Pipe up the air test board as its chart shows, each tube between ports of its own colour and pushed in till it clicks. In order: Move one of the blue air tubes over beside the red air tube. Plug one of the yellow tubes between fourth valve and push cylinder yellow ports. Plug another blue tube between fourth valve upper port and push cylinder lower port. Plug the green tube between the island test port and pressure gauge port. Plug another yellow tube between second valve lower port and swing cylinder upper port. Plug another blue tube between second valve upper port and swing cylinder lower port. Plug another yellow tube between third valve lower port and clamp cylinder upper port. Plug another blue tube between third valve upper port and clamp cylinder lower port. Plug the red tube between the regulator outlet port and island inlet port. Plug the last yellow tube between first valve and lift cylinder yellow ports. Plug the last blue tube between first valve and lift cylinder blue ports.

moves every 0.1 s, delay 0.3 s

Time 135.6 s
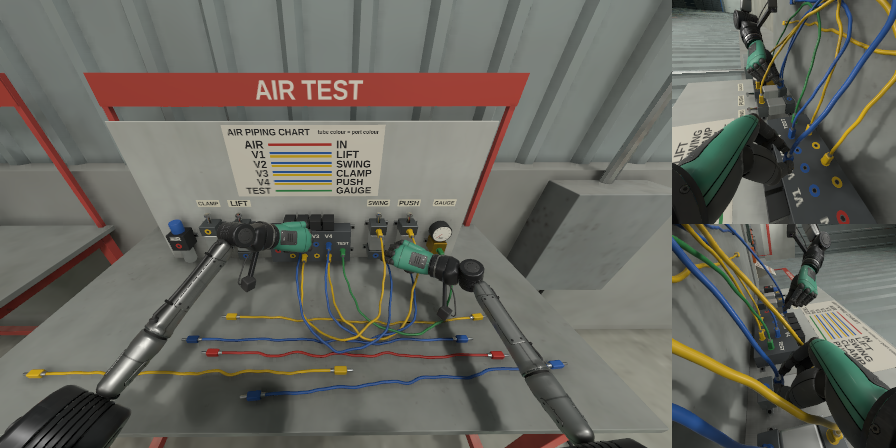C533 R539614378470557577412453500001t515536624i519558625m506545563r490543556l478542551e582599261 L476600378500564576400500500002t513465624i516442626m506455563r490457556l478458551e418592271 E500530

R490516506499502500500 L497518505496498500500
R491514506499502500500 L498516505497498500500
R494509506 L498512505498499500500
R496506506 L499507505498500500500
R498503505 L499503504
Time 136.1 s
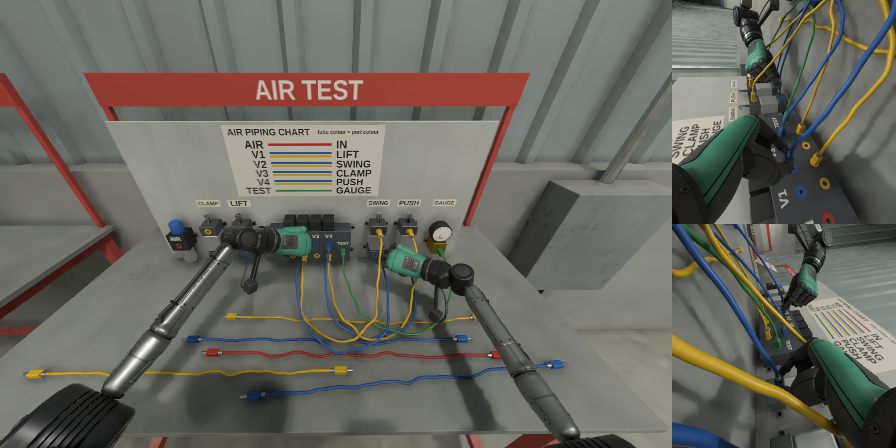C533 R536620380472558576412453503001t514536624i519558625m506545563r490543556l478542551e578600262 L475608380498568573400500497002t513465624i516442626m506455563r490457556l478458551e420592272 E500530

R499501504 L500501504
R500499505 L500500505
R500499507 L500499506
R500500508 L500500508
R500500508 L500499508
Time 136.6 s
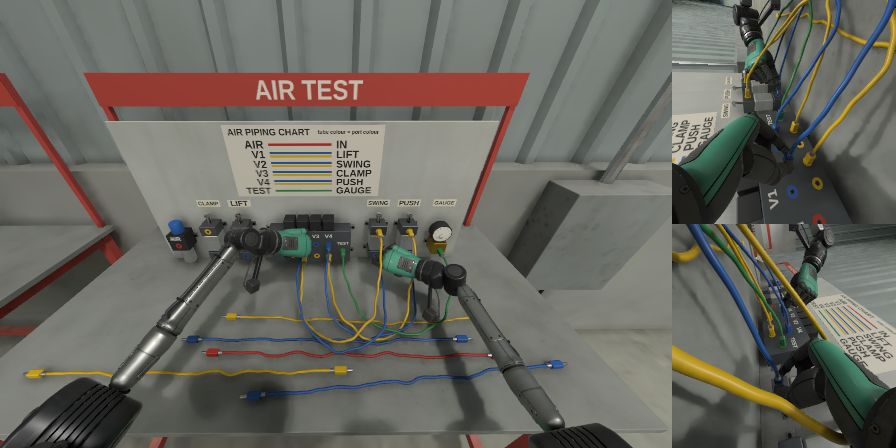C533 R535622382472558576412453504001t514536624i519558625m506545563r490543556l478542551e576599264 L474610382498569572400499497002t513465624i516442626m506455563r490457556l478458551e421591273 E500530

R501499506 L500500506
L500500504
R500500503
hold
Rt502522491i501477490 Lt502476490i505526488
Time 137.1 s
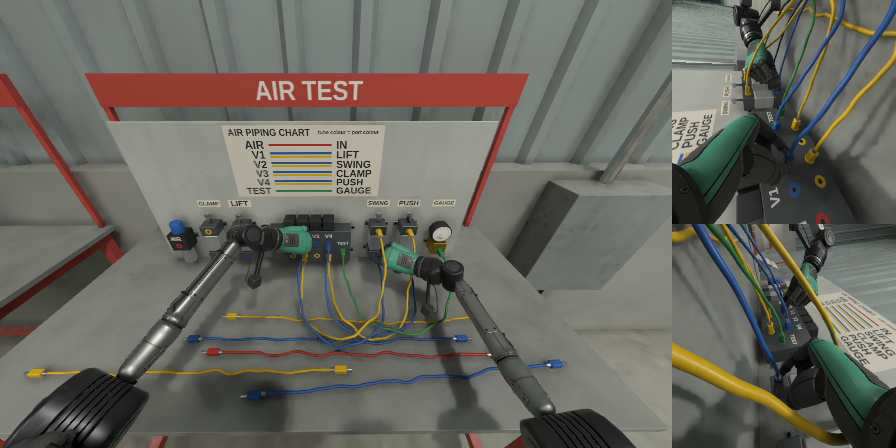C533 R535622386472558576412453503001t515536624i519558625m506545563r490543556l478542551e575598268 L474610385498570572400500497002t514465624i516443626m506455563r490457556l478458551e422590277 E500530

R500500506t503529487i503471485 L499500506t503469486i506532483
R500501509t503530486i502470484 L499501508t503468485i507533482
R501500511t504530486i503470484 L499501509
R502500512500501500500 L498501511
R503501513 L497502512
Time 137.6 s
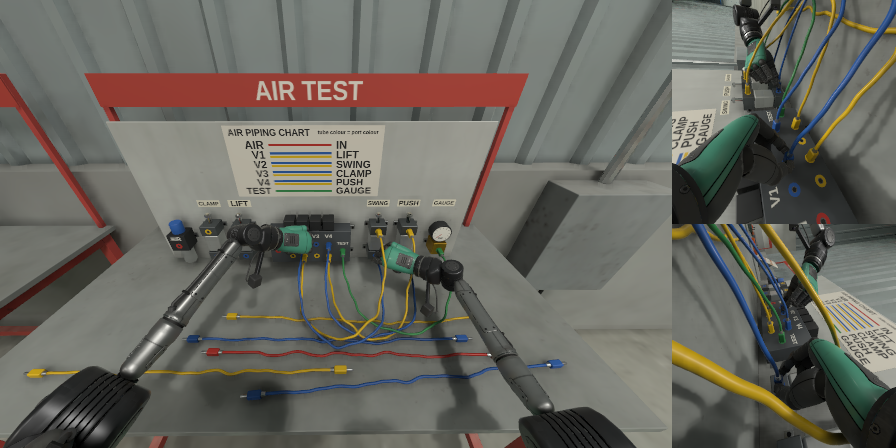C533 R534622386472558576412453503001t514536624i518558625m506545563r490543556l478542551e575597269 L474610386498570572400500497001t514465624i516443626m506455563r490457556l478458551e423590277 E500530

R504501514 L497503513
R503502515 L498503514501499500500
R503502515 L499503514
R503501513 L498502512t504469485
R504500514 L498501513
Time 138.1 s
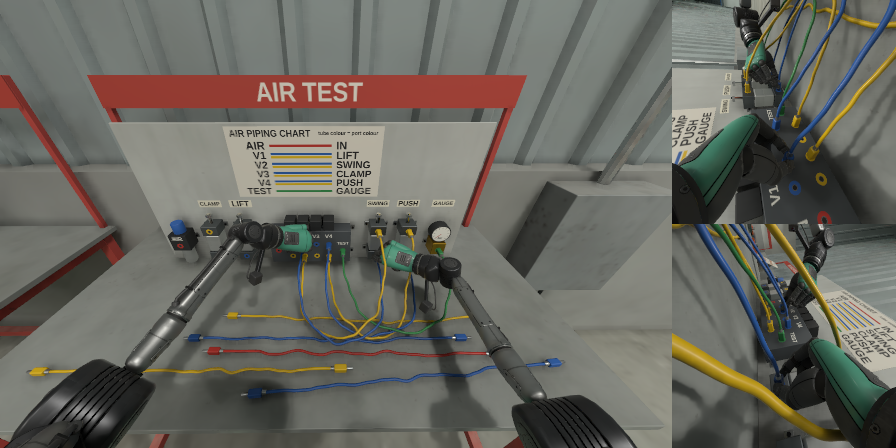C533 R534622389471558576412453503001t516536624i517558625m506545563r490543556l478542551e574596273 L474610389498570572400500498001t514465624i516443626m506455563r490457556l478458551e424589280 E500530

hold
R504500513
hold
hold
R502500505t500516495i502484494 L498502505t502483494i503518493
R501500499500501500500t499500500i500499500 L499502500t499500500i500501500
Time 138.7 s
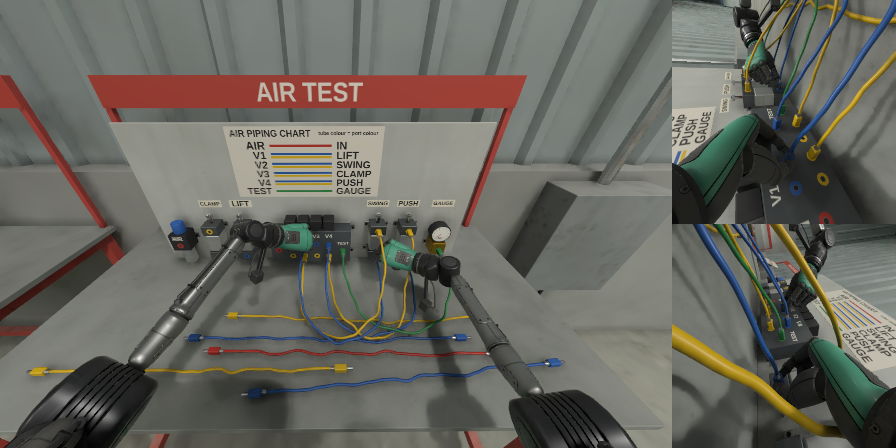C533 R534622390471559576412453503001t517536624i517558625m506545563r490543556l478542551e573595274 L474610389498570572400500498001t516465624i516443626m506455563r490457556l478458551e425588281 E500530

R501500499t500499500i500501500 L499502499t500501500i499499500
Rt501499500i500501500 Lt500501500i499499500
Rt501498499i500501499 Lt501501499i500499499
Rt500497499i500501499 Lt501502499i500498499
Rt499494500i499505499m500499504r500500503l500499503 Lt500508500i499492499m500502503r500502504l500501502
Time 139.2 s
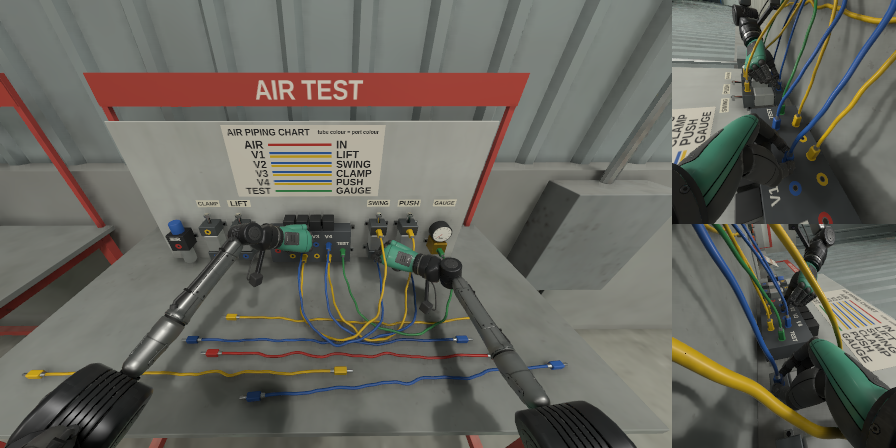C533 R534622387472559576412453504004t517534624i516561626m506545563r490543556l478542551e574596269 L474610387498569572400500497004t515467624i516441627m506455563r490457556l478458551e423589277 E500530

Rt498495501i499506500r500499504 Lt500506501i499491499m500501503r500501504l501503503
Ri499504500m500499508r500498507l501498506 Lt499503501i499495500m500501507r500502507l501502505
R503494496m500500505l501499503 L500494497i499500500l500501503
R508483491t499499500i499499500m500501504r500500503l500500503 L500483493i500502500m500500503r500500503l500500502
R511473484498502499500m500500502r500500502l500500502 L500474488500498500500m500500502r500500502l500500502
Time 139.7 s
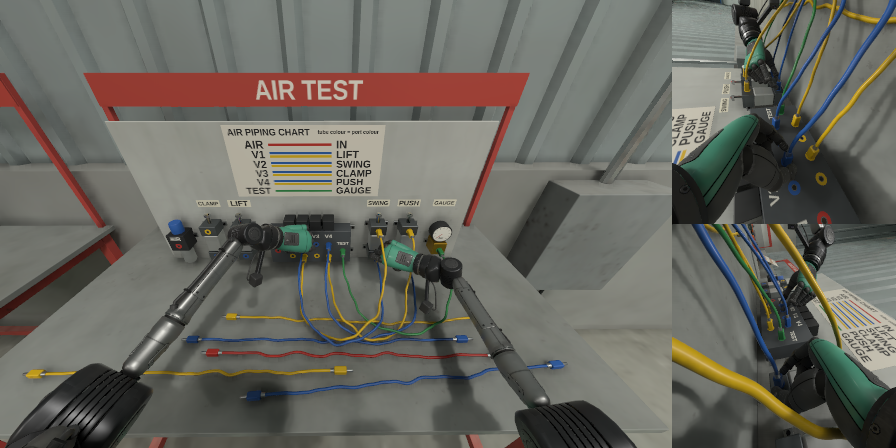C533 R535622388472559576412453504012t516528624i516567625m506544566r490542559l478541554e574596270 L474610387498569572400500497014t515473624i515432625m506456565r490458559l479461554e423589277 E500530

R511468478495505498500m500500502r500500502e531500479 L501471482500496501500m500500502r500500502e494503494
R507469474492509497500m500500503 L502476477499491503500m500500502l501500502
R502473472490512497500r500500502l501500501 L503484473499486506500m500500502r500500502l501500502
R502477472489514497500 L500491472499483507500m500500502
R506479473489515497500 L496495473500481506500m500500502
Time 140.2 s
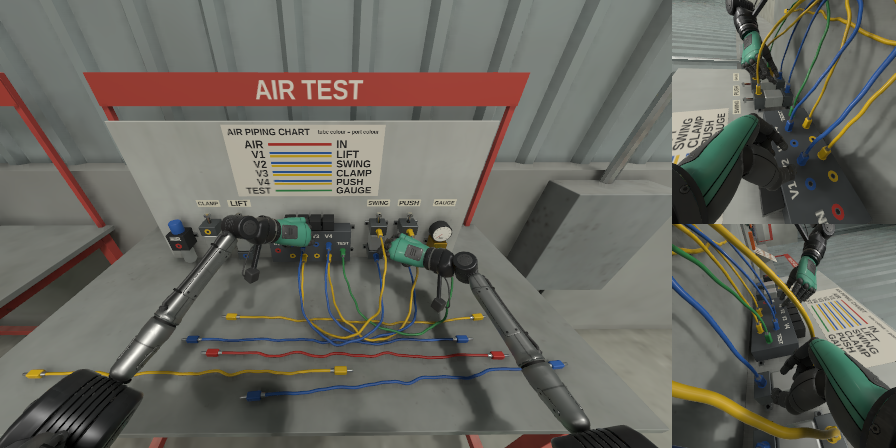C533 R540609379480564574411456514013t515527624i515566625m506543573r490541565l478540558e586597261 L474599380492569572400498490013t515473624i515433625m506457571r490459565l478461558e420590274 E500530

R513482475490517498500l500499501e509501485 L490497475500480505500
R521487478490518498500e504504485 L486498477499481505500
R526491481491518497500e503504487 L482499479498481505500
R528493483492517496500e503502489 L479500482498480504500
R528495484493518496500 L478500484499480503500
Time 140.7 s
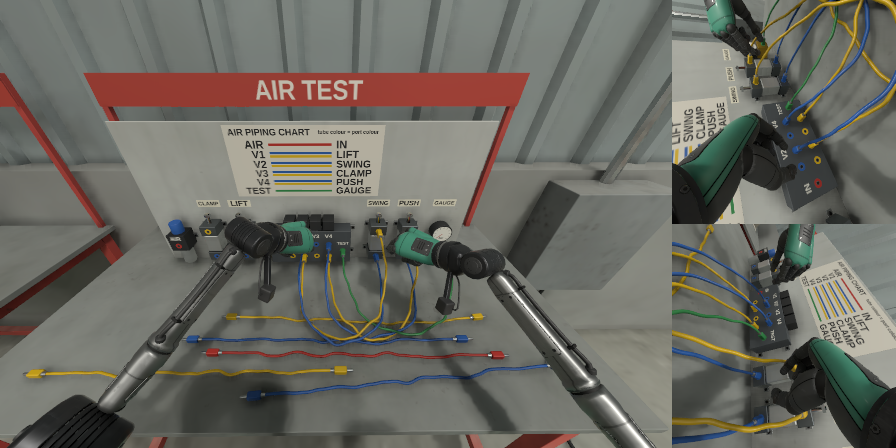C533 R546600365503577563418466545013t515527624i515566625m507544574r490541566l479539560e595596252 L470596366462567563410488459013t515473624i515433625m507457573r490459566l479461560e420595268 E500530

R529496485494518495500 L477499485499480503500
R530497485495518495500 L476501485499480502500
R531498486496518494500 L476500486500480501500
R530499487497518493500 L475501487501480501500
R531500488497518492500 L474502487502481500500
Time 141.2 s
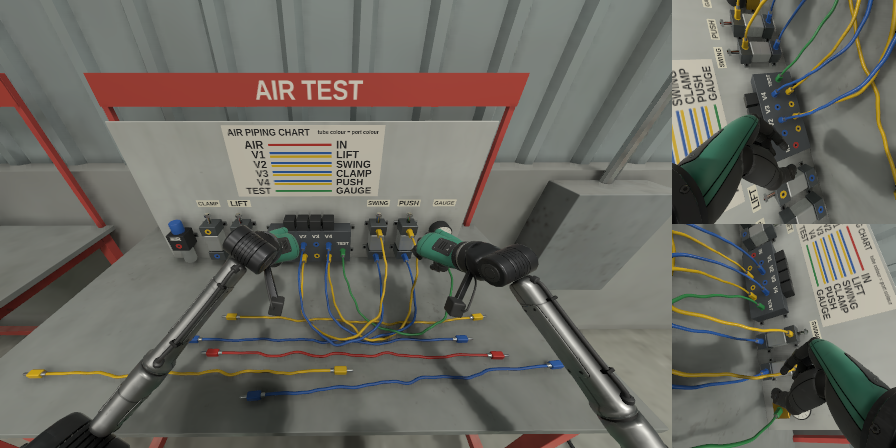C533 R560597357524582551432477570013t515527624i515566625m507544574r490541566l479539560e596597247 L459596357441566547428484433013t515473624i515433625m507457574r490459566l479461560e420597265 E500530

R531502487497518491500 L474503487503481500500
R531503487497518490500 L475505487503481500500
R530505487497517490500 L476508488504481500500
R530508488497516490500 L477512488504481500500
R527515489497516489500 L481517490505481500500
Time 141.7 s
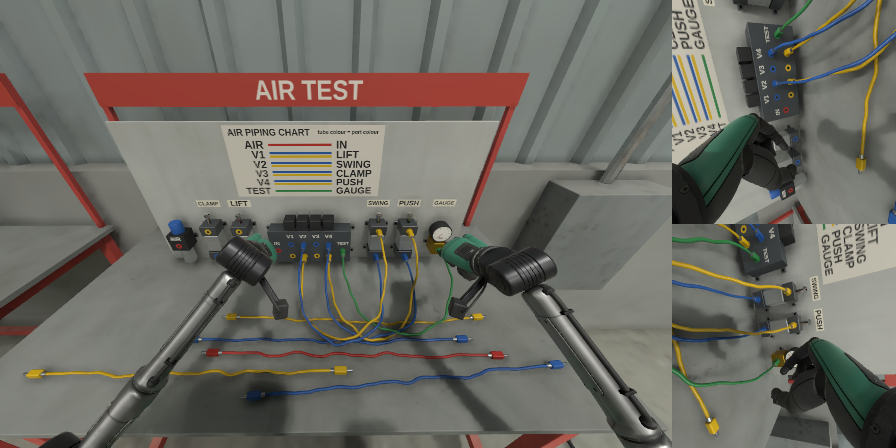C533 R577597349549580535456487589013t515527624i515566625m507544574r490541566l479539560e597598243 L445596349429565527455488411013t515473624i515433625m507457574r490459566l479461560e419599261 E500530

R523522491497516488500 L486523494506481500500
R516528495498515489500 L492527497505483500500
R509533498498512491500 L497529499504487500500
R503532500498508494500 L499526500503492500500
R500525500499504497500 L500520500
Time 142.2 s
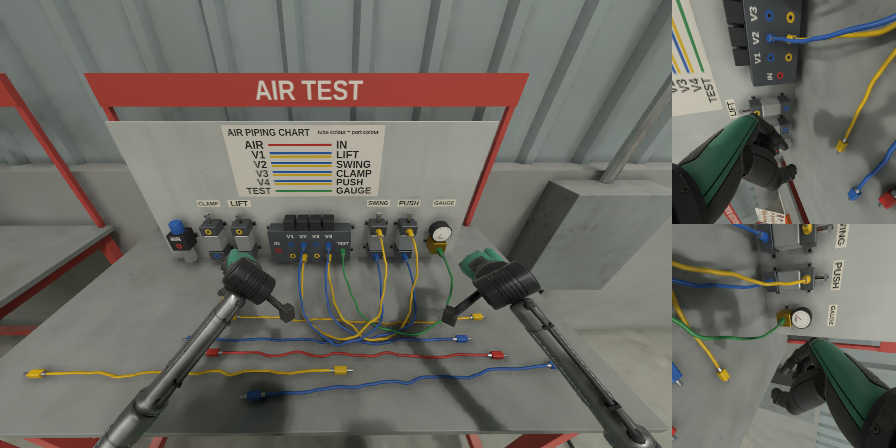C533 R592604343570569515482497598013t515527624i515566625m507544574r490541566l479539560e597598241 L435605344424564507488497401013t515473624i515433625m507457574r490459566l479461560e420602255 E500530

R500515500 L500513499
hold
hold
hold
R500500500
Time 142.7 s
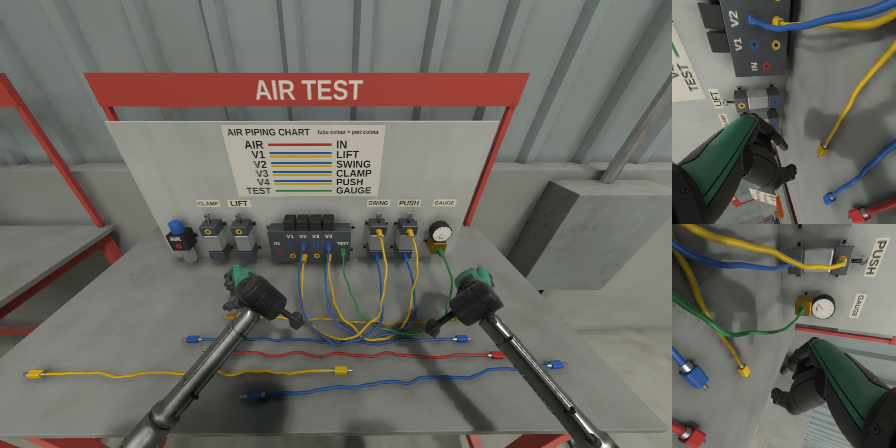C533 R593616342577564506492500600013t515527624i515566625m507544574r490541566l479539560e593601240 L434616343424564502498500400013t515473624i515433625m507457574r490459566l479461560e422605252 E500530

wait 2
R500514500 L497514503
R499528501 L495528505500499500500
R499535501 L496534504
R500532501500499500500t500502500i500498500 L498532502t500497500i500502500
R500526500t500504500i501496500 L500526500500500500500t500495500i500504500
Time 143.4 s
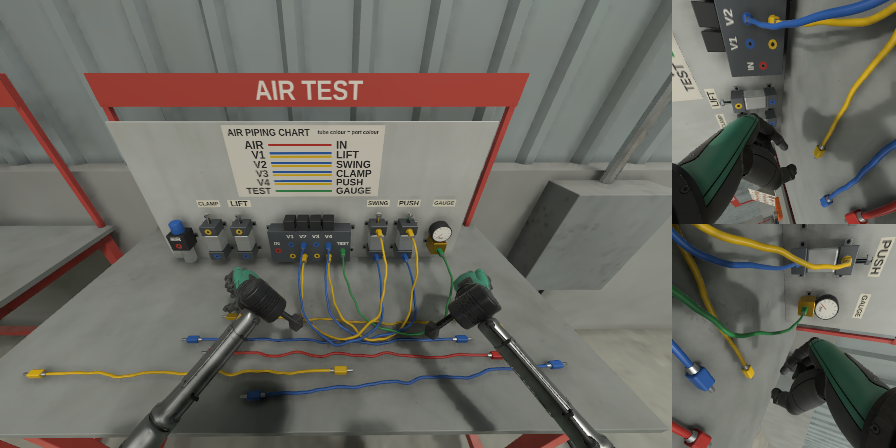C533 R593620342576564506492500600013t515527624i515566625m507544574r490541566l479539560e593601239 L433620344423564502498500400013t515473624i515433625m507457574r490459566l479461560e422605252 E500530

R500518499t500504500 L500518500t500495500i500504500
Rt499504500i500496500 L500509500t500495500i500505500
R500502500t500504500i500496500 Lt500495500i500505500
Rt500504500i500496500 Lt500495500i500505500m500500501
Rt500504500i500496500 Lt500499500i500502500
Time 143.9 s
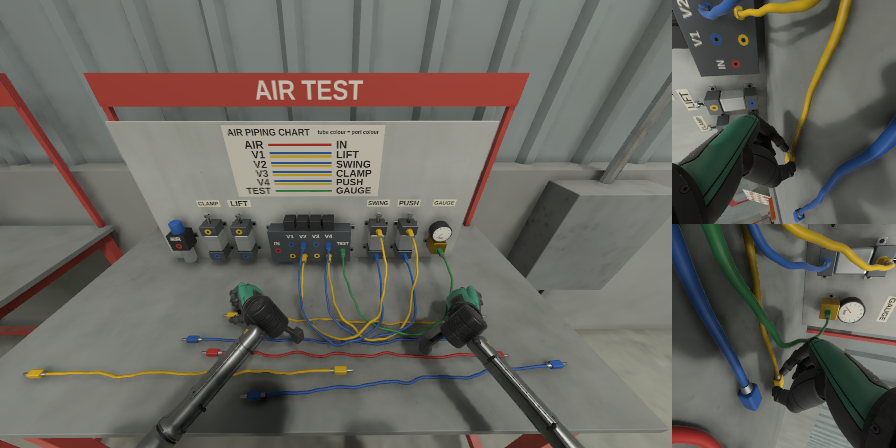C533 R593633342576564506491500600008t515531624i516563625m506544574r490541566l479539560e591603237 L432633345423564501499500400006t515468624i515437625m507457574r490459566l479461560e423606249 E500530

Rt500503499i500497499 Lt501493497i501508497m500500499r500500499l500500499
R500500500t501511496i502489496m500500498r500500498l500501498 Lt502485494i503515494m500500497r500500497l500500497
R500499499t502519493i503481493m500500497r500500497l501500497 L500498499
R498490494t502521493i503480493m500500497r500500497l501501497 L501490493t501492498i501508498m500500497r500500497l501499497
R497480486t502520493m500500497r500500497l501501497 L502481485m500500497r500500497l501499497
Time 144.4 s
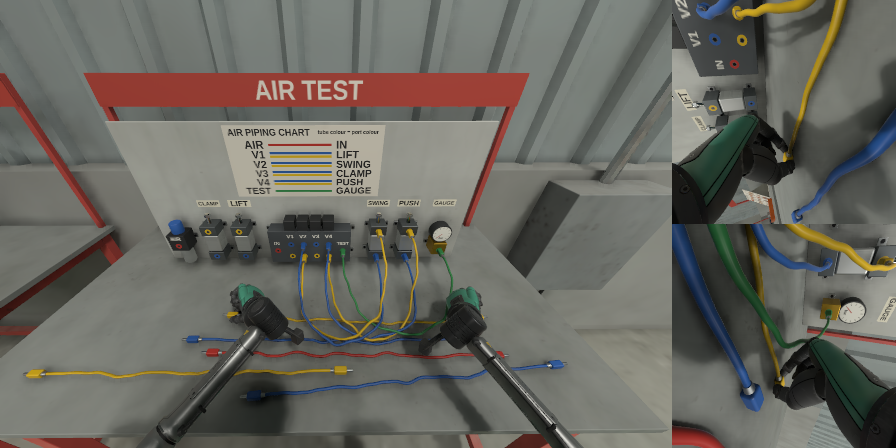C533 R593634342576564507491500600003t515534624i516559625m506544574r490541566l478539559e591603236 L432633345423564501498500400001t515465624i516441625m507457573r490459565l479461558e423606249 E500530

R497473474497497500500m500500497r500500497 L503474473497503502500m500500497r500500497
R497471463493494499500i504481492m500500497r500500497l500500498 L503471462493506503500t501490497i502510496m500500497r500500497l500500498
R497475455489492498500m500500497r500500497l500500498 L503474452490509505500t501488496i502512495m500500497r500500497l500500498
R496479452487491497500 L500478448488510506500t501486495i502514495m500500497l500500498
R489475459487490497500m500500497r500501497l500501498 L496475456487511507500t502484494i503516494m500500497r500499497l500499498e476491484
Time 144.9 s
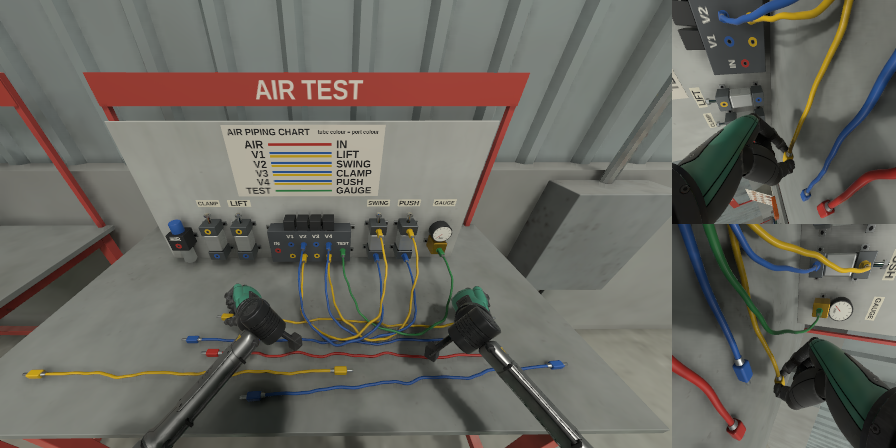C533 R592625335576564507488503599001t515535624i516558626m507544569r490541562l479540555e593602232 L434625336422563502495497400002t515465624i516441626m507457569r490459561l479460554e421606245 E500530

R479467473487489496500 L493468470488512507500t501483493i503518493m500500497e477489496
R471463495488489496500t503519493m500500497r500501498l500501498 L490465493489513508500t501482493i503519492m500499498
R466464514489489496500 L488465513490513508500m500499498r499499499l500499499
R461468526490488496500t505519493i500481492m500501498r500501499 L487468526492514508500t502483494
R458473529491486496500 L486472528495515507500t502484495i503517494r499499499
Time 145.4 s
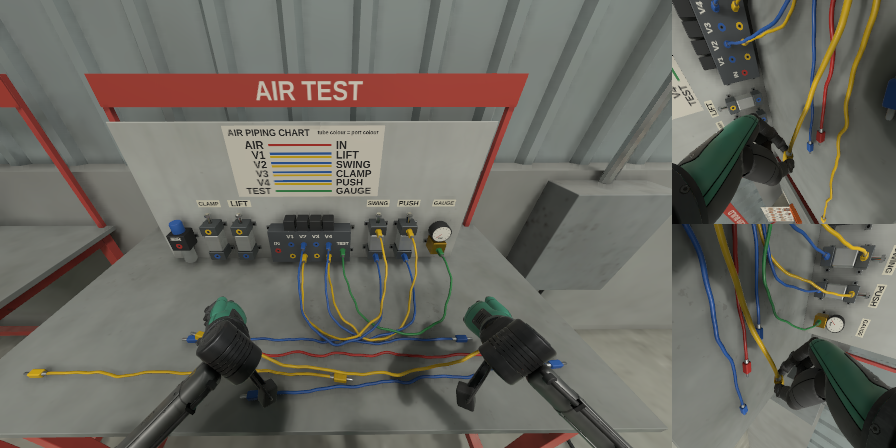C533 R586611316578562509471524593000t514536624i519558626m507544565r490541558l478541552e603595224 L432610316417555507476477406000t515464624i516441625m507456564r490459557l479459552e409603237 E500530

R455478527494485497500 L486477526497516506500t502482494i503519493r500499499
R453481524497485498500r499501499 L486479523500517504500
R452484523500484500500 L486482522502517502500
R451487523502484502500 L485485523504517500500
R451489523503484504500 L485487523505517498500
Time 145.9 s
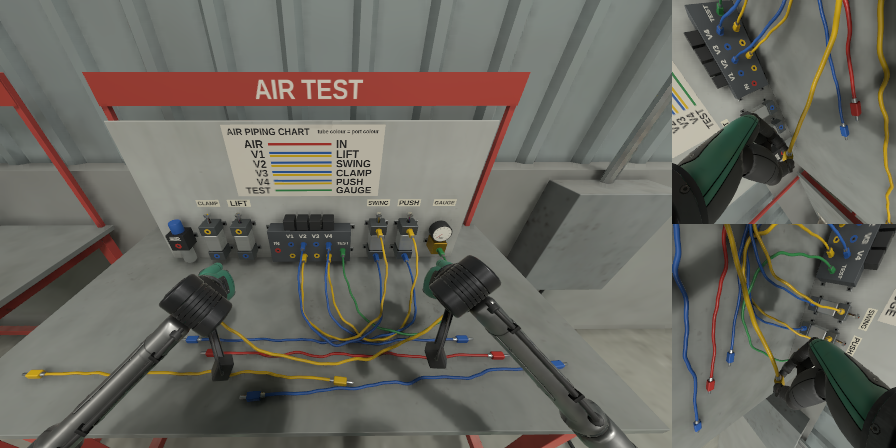C533 R564596329579558519452539579002t515535624i516558625m507545563r490542557l478541551e593597251 L425595329414545524457463418001t515464624i516441625m507455563r490457556l478458551e403596245 E500530

R450491523504485505500 L485488522506517496500
R449492523505485506500 L485489522506516494500
R449493522506485507500 L485490522506516492500
R450494522506485508500 L485490522505516491500
R450494522505486509500 L484490521504516491500
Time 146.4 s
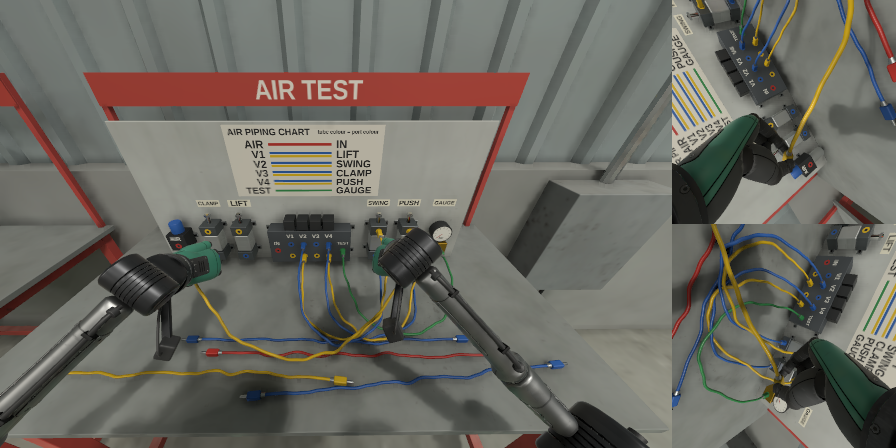C533 R537589342568560542431534564002t516535624i516558625m507545563r490543556l478542551e580596267 L418588342427544552433470432001t515464624i516441625m507455563r490457556l478458551e392588241 E500530

R450495521504486509500 L484490521503515491500
R449495521504485508500e485491514 L483491521501515490500
R449496521504484508500e496482521 L482491521500516490500
R450498521503484508500e499478522 L482493521499516491500
R457509520501485507500e502481518 L482498521498516493500
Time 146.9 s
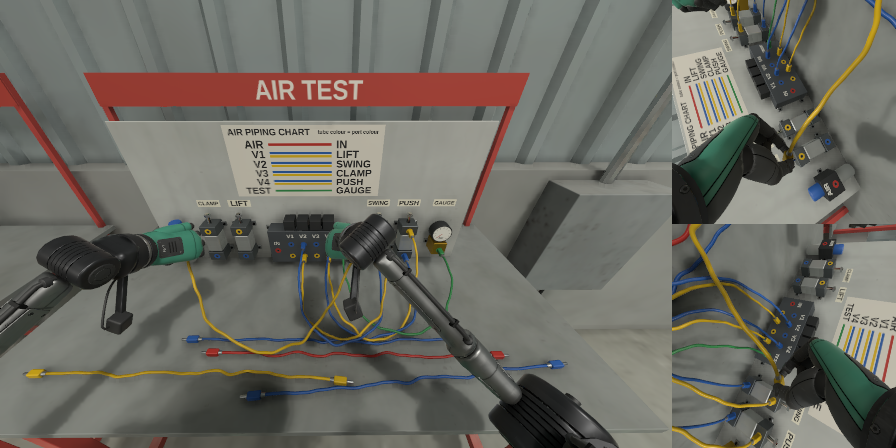C533 R510586354547563562413519546002t516535624i516558625m507545563r490543556l478542551e568594275 L412583354452550572413485452001t515464624i516441625m507455563r490457556l478458551e384580236 E500530

R464521521501484506500e501489510 L483503521496516494500t502485495i503516494
R480536524500483505500 L489509524495517494500t502483494i503518493
R493545527500483505500 L496511528495517495500t502482493i504519492
R502547526500485504500 L500511527495515497500
R504542522500488503500 L501509522495512499500i503519492
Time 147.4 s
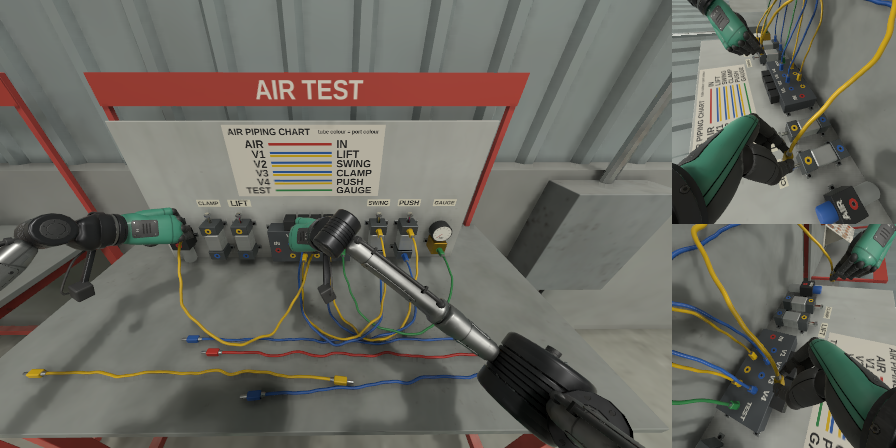C533 R486590366522563574403509520002t516535624i516558625m507545563r490543556l478542551e565585284 L403582366481558579402496479001t515464624i516441625m507455563r490457556l478458551e381572243 E500530

R504532516500493502500 L500507515497507500500t502485495i500516494
R503522511 L500505510t502487496i500514495m500499500
R501512505 Lt502493498i501508497
L500501501
Rt501520492
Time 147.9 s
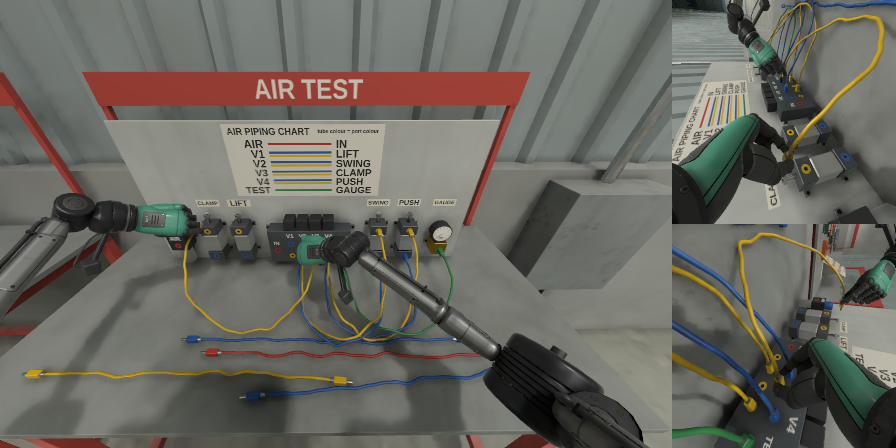C533 R485611377504564577400505500002t516535624i516558625m507545563r490543556l478542551e567585284 L403587377500564577400500500001t514464624i516441625m507455562r490457556l478458551e390573263 E500530

hold
R501500500
hold
hold
hold
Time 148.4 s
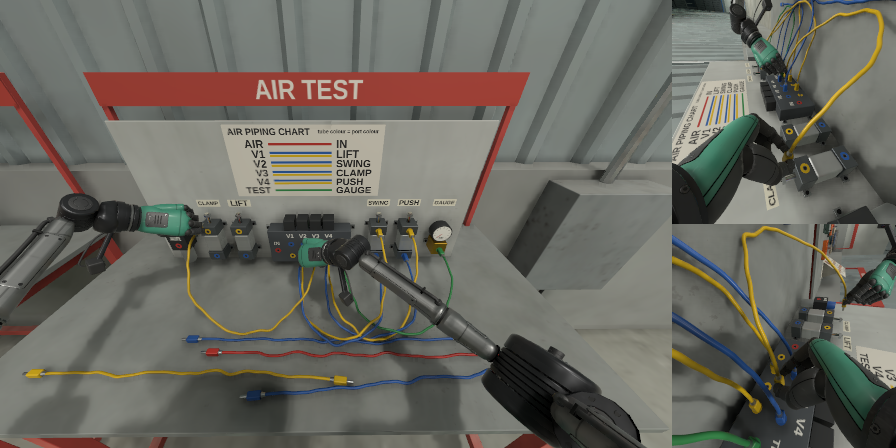C533 R485612378504564577400505500002t515535624i516558625m507545563r490543556l478542551e567585284 L403588378500564577400500500002t515465624i516441625m507455562r490457556l478458551e390573264 E500530

hold
R500508502499499500500 L498508502497500500500
R500515504498499500500 L496516504493500500500
R499517506498499500500 L496518506492500500500
R499513506498499500500 L497515506493499500500
R500510505498499500500 L497511506495499500500
R500507505 L499507505497500500500
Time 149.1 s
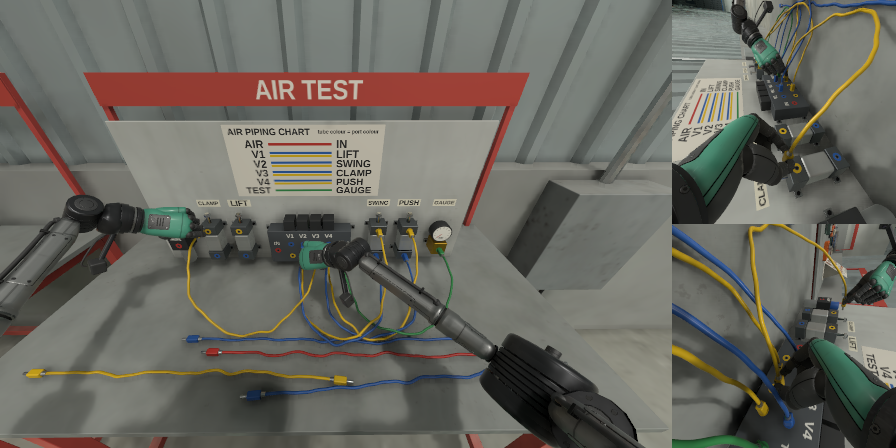C533 R485616379503565576400505499002t515535624i516558625m507545563r490543556l478542551e566585284 L402592379500569572400500500002t515465624i516441625m507455562r490457556l478458551e392572266 E500530

R500503504 L499503504
R500501504 L500501504
R500500506 L500500505
R500499507 L500500506
R501499509 L500500508
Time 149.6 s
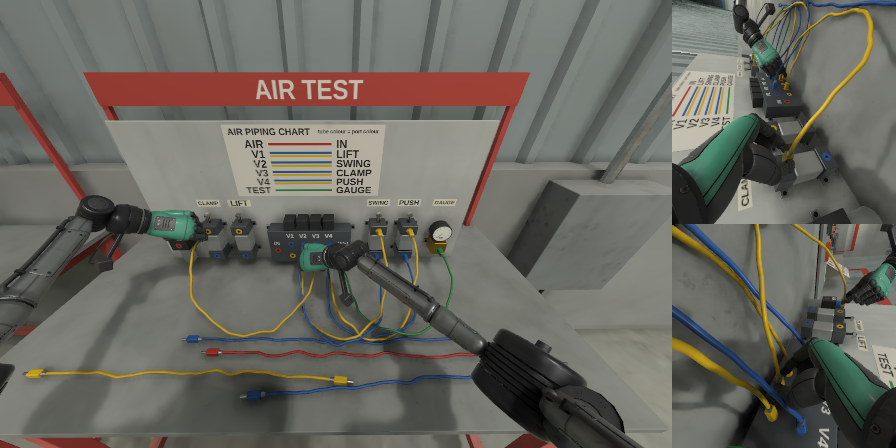C533 R484621381502567574400505498002t515535624i516558625m507545563r490543556l478542551e563584285 L401597381500573568400500499002t515465624i516441625m507455562r490457556l478458551e395571272 E500530

R501500509 L500500509
R501500506
R501500504 Lt500490497i501510497
Lt500488496i501512496
Lt500486495i502514495
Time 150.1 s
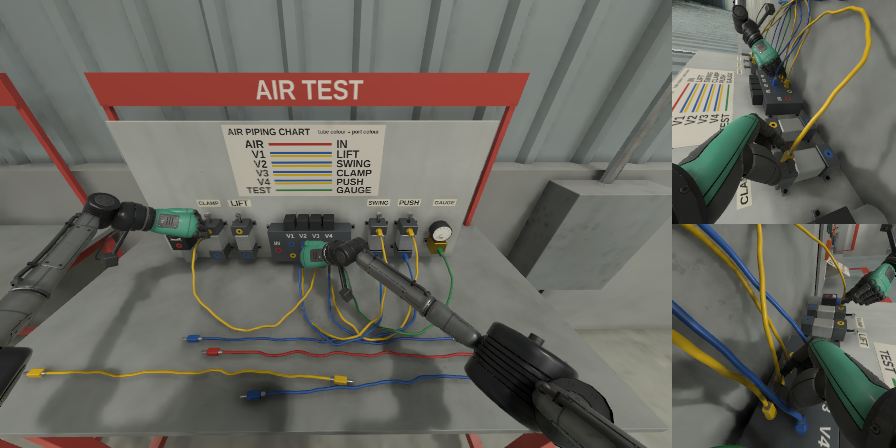C533 R484620385502567574400505498001t515536624i516558625m507545563r490543556l478542551e561583287 L401597385500573568400500500002t516465624i516441625m507455563r490457556l478458551e397569276 E500530

Lt501484494i503516494
R502501504t502524490i504476489 L500500504t501479492i504521492
R502502507t503530487i505470485 L500501506501499500500t502472487i505528486
R501502509t503531486i505469484 L500501508502500500500t502471486i504529485
R502502510 L500502509503500500500i503530484
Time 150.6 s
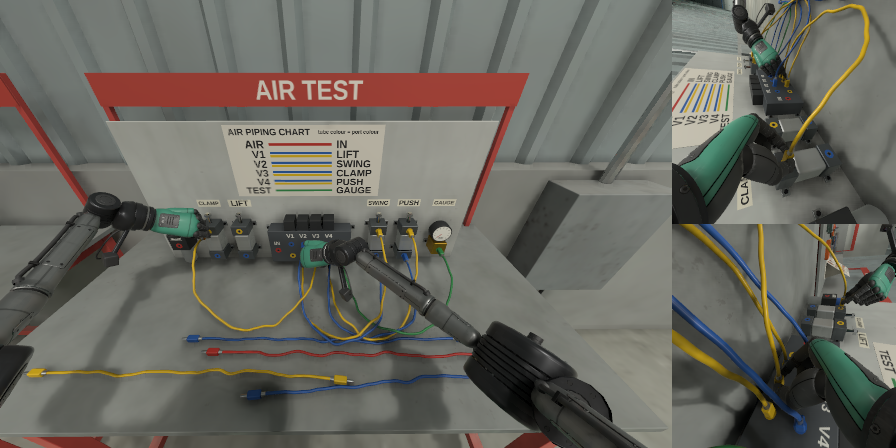C533 R484620385502567574400505498001t515536624i516558625m507545563r490543556l478542551e561583287 L401597385500573568400500500002t517464624i516441625m507455563r490457556l478458551e398569276 E500530

R503502511 L499501510503500500500i504530485
R503503512i505469484 L498502512503499500500
R504503514 L497502513503499500500
R503503514 L498503513
R503503514 L499503512
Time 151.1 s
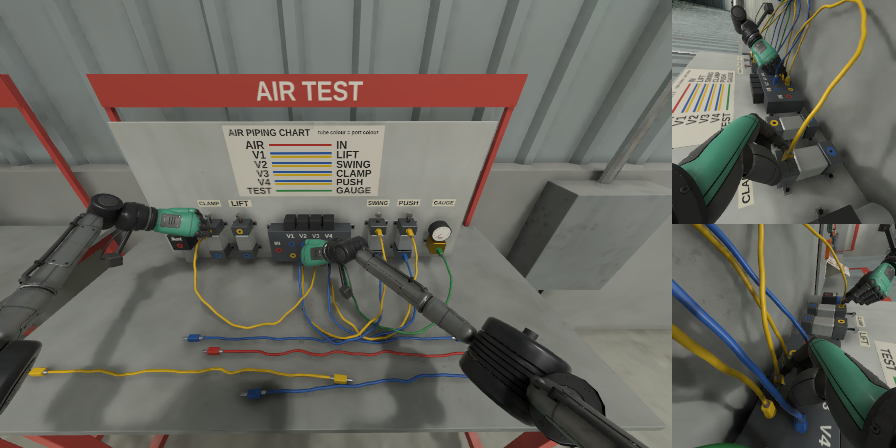C533 R484621388502567574400505498001t516536624i517558625m507545563r490543556l478542551e559582289 L401597388500571570400500500000t517463623i517441625m507455563r490457556l478458551e399569279 E500530

R503502512500500500500 L498501512
R503501513 L498501513
hold
hold
hold
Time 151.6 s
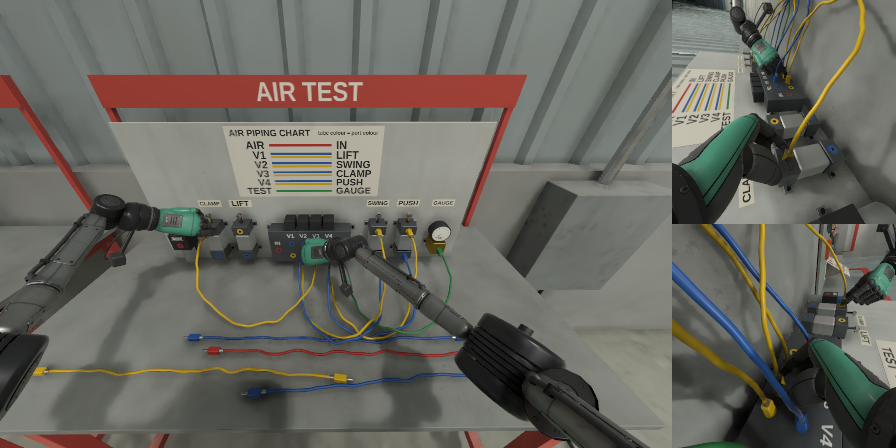C533 R484621389501567574400505497001t517536624i516558625m507545563r490543556l478542551e557580291 L401597389500570571400500500000t518462623i517440625m507455563r490457556l478458551e400568281 E500530

R502502505t502531485 L499502505t500476490i504527488
R501502499t501525489i504475488m500500502r500500501l500500501 L499502499t500490496i501512496
R500502499t500508497i501491496m500499505r500500503l500499503 L499501499t501500500i501500500
Rt499494500i499505499m500499509r500499506l500499505 L500501500500500500500t501501500i501499500
R501501500t499491500i498508500m500499506r500498508l501498507 L500501501t500502500i500499500
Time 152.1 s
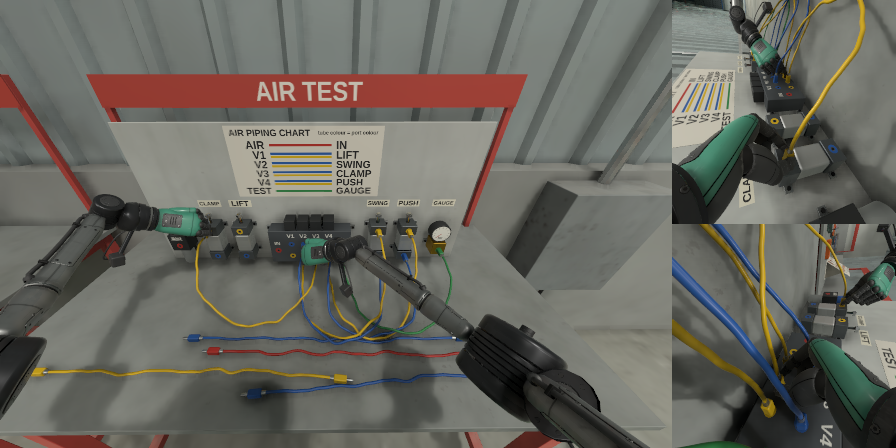C533 R484621388502567574400505498001t516536624i516558625m507545563r490543556l478542551e558581290 L401597388500570572400500499000t518463623i516440625m507455563r490457556l478458551e400568279 E500530

Rt499490501i498508501m499500504 Lt500502500i500499500
Rt500491501i499505501m499500504r500498503l501499503 Lt500505500i500496500m500500501r500500501
Ri500501500m499500505r500500502 Lt498506500i499495499m500501505r500501502l500501501
Rt501496500m500501506 Lt498505501i499497500m500501506r500502506l500502505
Ri500501500 L500499499t498503501i499499500m499500506r500501504l500501504
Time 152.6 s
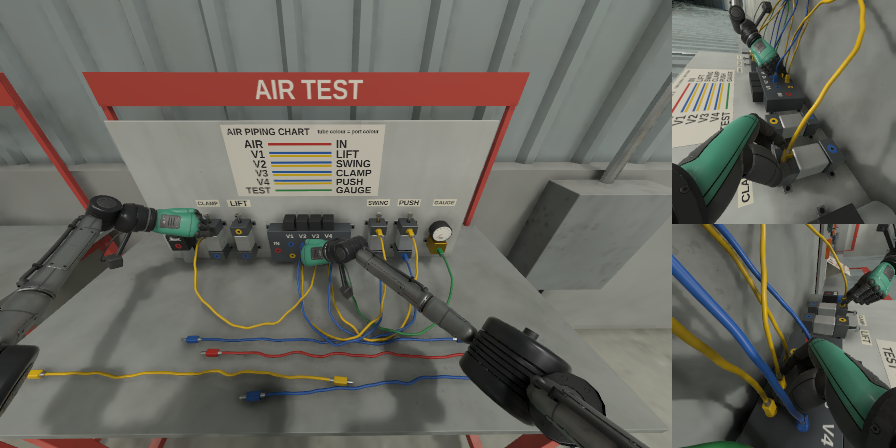C533 R484621387502567574400505498013t514527624i515566626m506543572r490540565l479539559e559581288 L401597387499570572400500499006t518467623i517436626m507455563r490457556l478458551e398570276 E500530

Rr501500501 L499499499t498502501m499500506l501501506
L499499499i499501500m500500502r500502503
Rt502497501 Lm500500502r500502504l501501504
Rm499500500r500500501 Lm500500502l500500502
Ri500502500m499500499 Lm500501503r500500502l500500501
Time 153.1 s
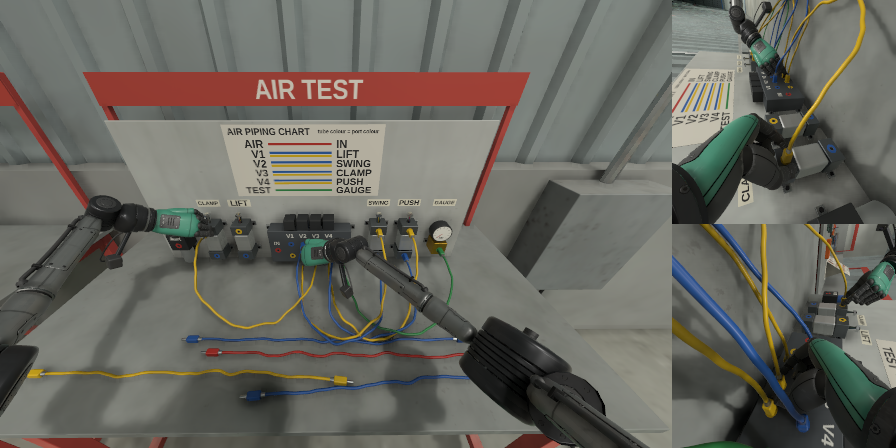C533 R484621387502567574400505498013t514527624i515566625m506544577r491540566l479539559e559581288 L401597387499570572400500499013t515472625i516433626m506456571r490459561l479461557e398569276 E500530

R499493495 L500495498m500500502r500499501
R499481490t502498500m500500498r499500500 L500488495m500500501r500499501
R498469482501502502500i499501500 L500481491r500499501
R497459472501506505500i499500500 L500475487
R502460463501509507500t500499500i500499500m500500499r500500499 L500475482502497502500
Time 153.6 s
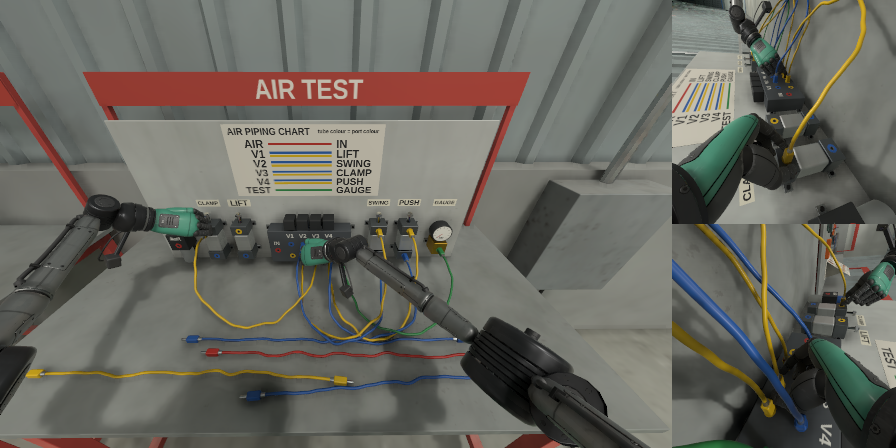C533 R484619385502568574400505498015t516526625i515567625m506544576r490540567l479539559e561581287 L401595386499570572400500499013t515473625i515434626m506456574r490460565l479461559e397569275 E500530

R511469460501512509500t499501500 L500479477504491505500e476504464
R523479463502515510500t499502500 L503488473505487508500
R535487468502516510500t499502500 L505493471506485508500
R543493473502516509500 L509499471505484508500
R546496476503517507500 L514501472505483507500
